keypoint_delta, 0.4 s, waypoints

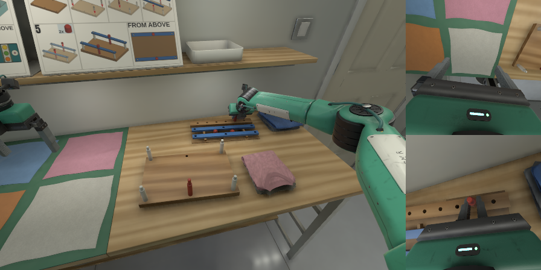R 172 480 777, -8 78 62, 99 1 12, 15. L -455 309 336, 0 100 0, 99 0 12, 110. Base. Head -7 38. Camera 529, 0 62 79, 100 0 0

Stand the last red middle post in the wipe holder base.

R499496501518501501487500497 L500500500
